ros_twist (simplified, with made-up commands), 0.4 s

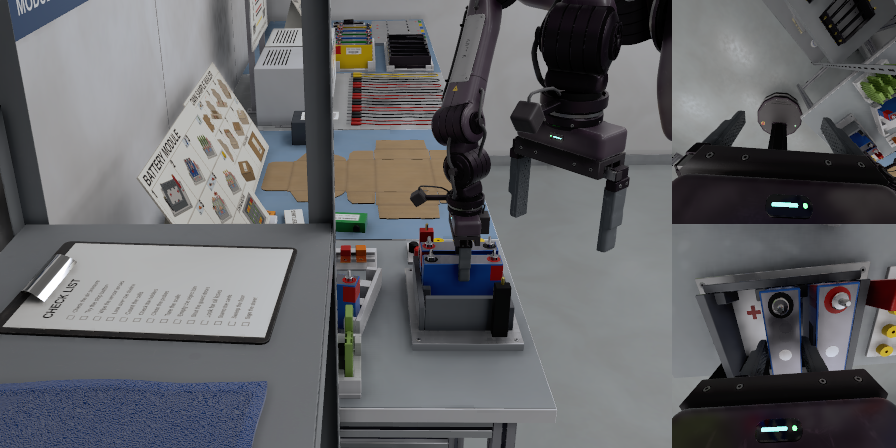R 196 -432 94, -1 0 -100, -65 -76 0, 47. L 512 -4 437, 0 0 -100, 0 -100 0, 110. Base. Camera 1227 492 829, -56 -71 -42, -78 63 -2

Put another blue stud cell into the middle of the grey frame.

right_twist: {linear: {x: 0.001, y: -0.003, z: 0.039}, angular: {x: 0.00, y: 0.00, z: 0.00}}
right_gripper: {position: 0.047}
left_twist: {linear: {x: 0.000, y: -0.001, z: 0.000}, angular: {x: 0.00, y: 0.00, z: 0.00}}
left_gripper: {position: 0.110}
cmd_vel: {linear: {x: 0.000, y: 0.000}, angular: {z: 0.000}}
